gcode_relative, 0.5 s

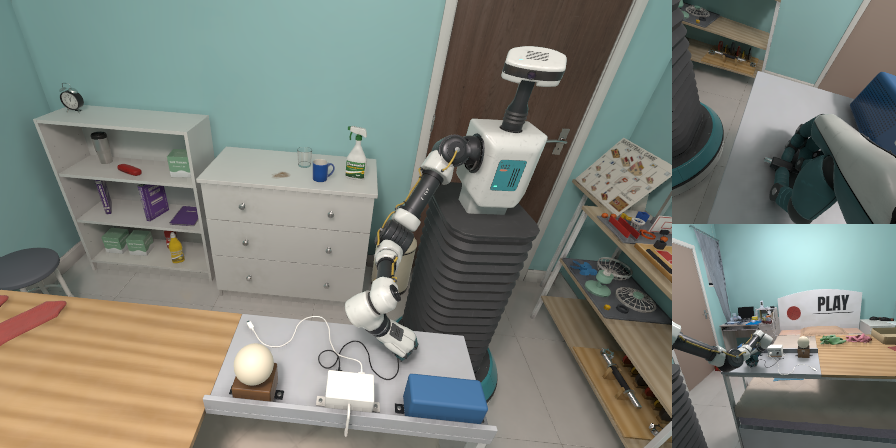R 447 -357 1, -28 11 -95, 35 94 0, 0, tips 19 35 106, 19 57 108, 6 43 70, -10 40 62, -21 40 56. Base. Camera 1115 -599 842, -84 5 -54, 2 100 6

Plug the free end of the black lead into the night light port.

G91 G1 X-0.5 Y-9.4 Z39.5 A2.4 B-0.2 C-24.9 S0.0
M100 (thumb) -0.2 -2.7 2.8
M100 (index) -0.8 2.5 3.4
M100 (middle) 0.1 0.1 -4.7
M100 (ring) 0.1 0.4 -4.0
M100 (little) -0.4 0.0 -2.4
